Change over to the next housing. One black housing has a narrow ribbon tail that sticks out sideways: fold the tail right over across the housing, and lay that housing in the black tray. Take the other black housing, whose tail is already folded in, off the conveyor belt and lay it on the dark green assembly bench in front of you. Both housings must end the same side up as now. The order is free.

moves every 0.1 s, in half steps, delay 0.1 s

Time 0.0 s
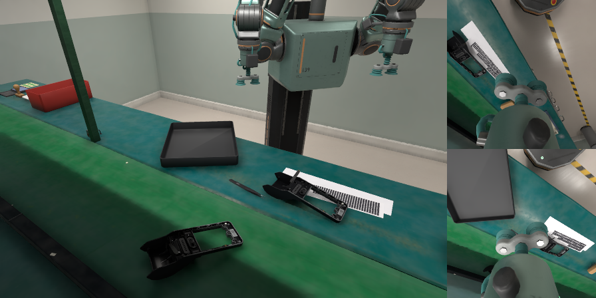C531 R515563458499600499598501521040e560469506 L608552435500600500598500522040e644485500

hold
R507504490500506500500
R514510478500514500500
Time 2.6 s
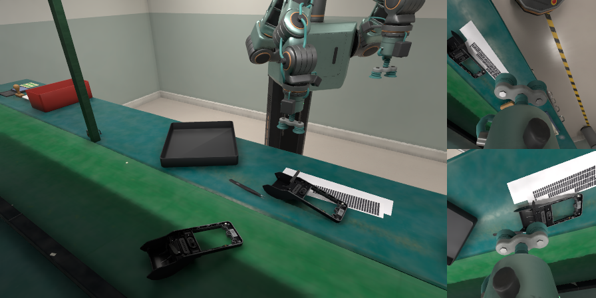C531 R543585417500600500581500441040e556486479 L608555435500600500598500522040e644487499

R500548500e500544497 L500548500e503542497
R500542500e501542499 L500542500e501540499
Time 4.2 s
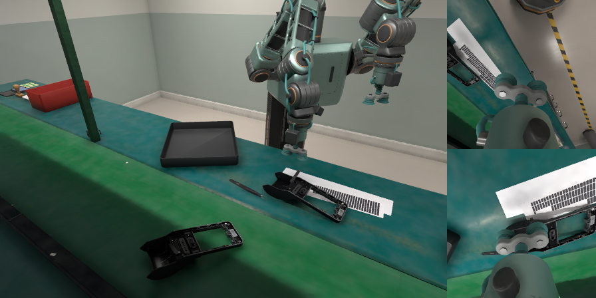C531 R550607417500600501581501441040e560507478 L608573435500600500598500522040e644506499

R547562499e510528479
R525566497e502532473
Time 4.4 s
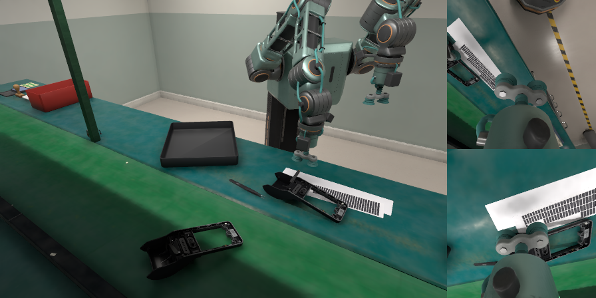C531 R558613417500600500581500441040e563510476 L608573435500600500598500522040e644506499

R506566494e502536470
R493550487
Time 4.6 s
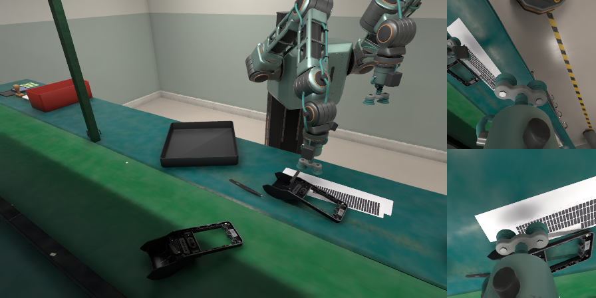C531 R561620416500600500581500441040e563514473 L608573435500600500598500522040e644506500

R485528479
R480504474
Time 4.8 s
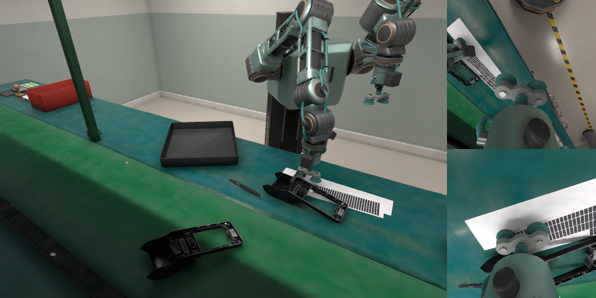C531 R561626415500600500581500441040e563517470 L608573435500600500598500522040e644506500

R480486477
R489472486
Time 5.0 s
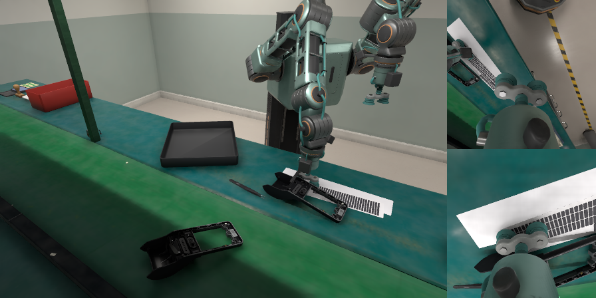C531 R559627412500600500581500441040e561519468 L608573435500600500598500522040e644506500

R496464493
R496462493
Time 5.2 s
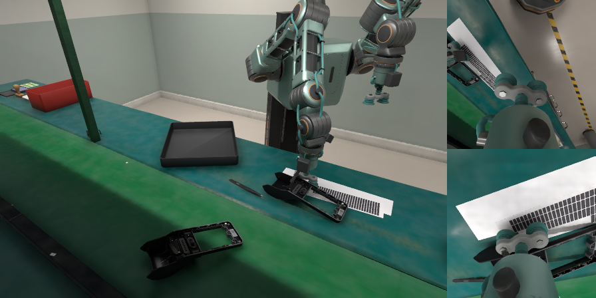C531 R557624410501600500581500441040e560518468 L608573435500600500598500522040e644506500

R490464487
R483476477
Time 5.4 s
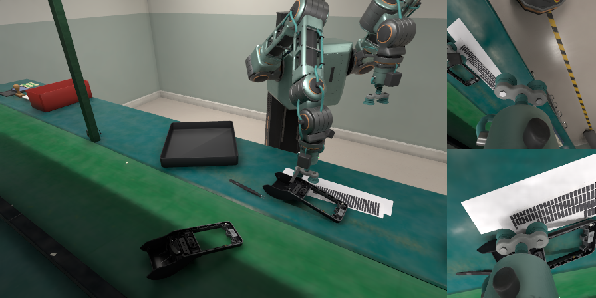C531 R557620409500600500581500441040e559516469 L608573435500600500598500522040e644506500

R478488469500498500500
R475500466
